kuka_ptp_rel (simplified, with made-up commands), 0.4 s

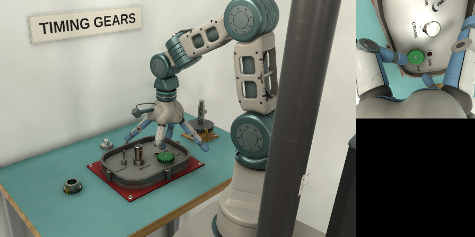R joints 65 -66 5 125 -1 51 65, 429 -139 69, -1 1 -100, 46 -89 -1, 50, tips 0 -34 131, 123 0 139, 0 34 130, -123 0 139. Torso joints 577. Base. Camera -212 579 616, 58 -70 -42, -76 -65 3

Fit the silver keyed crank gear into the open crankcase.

PTP_REL {A1 0.00, A2 0.04, A3 -0.58, A4 -0.21, A5 0.00, A6 0.78, A7 -0.03}
GRIP(49.5)
